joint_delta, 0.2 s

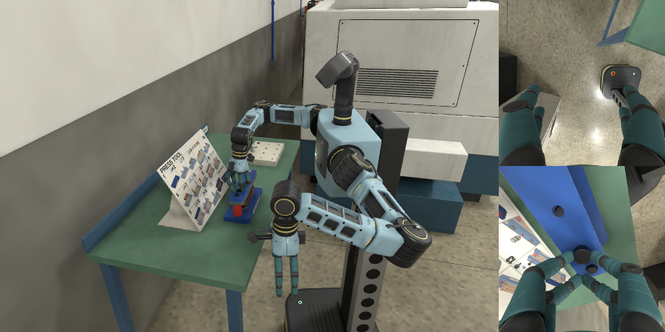R joints 86 37 -87 113 -97 83 117, 436 -58 1000, 12 13 -98, -75 66 0, 19, tips 18 -17 131, 19 18 131, -19 6 127, -19 -5 127. L joints 122 110 -99 119 -89 113 -79, 299 482 1080, 0 0 -100, 0 -100 0, 112, tips 19 66 131, 19 -66 131, -19 -66 131, -19 66 131. Torso joints 734. Base. Camera 379 1137 1738, 0 -88 -47, -100 1 -3

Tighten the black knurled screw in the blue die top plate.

R518496485503496501604485t501516494i498475488m500490495r500511494 L501499502500502503501500 T498 B500500500
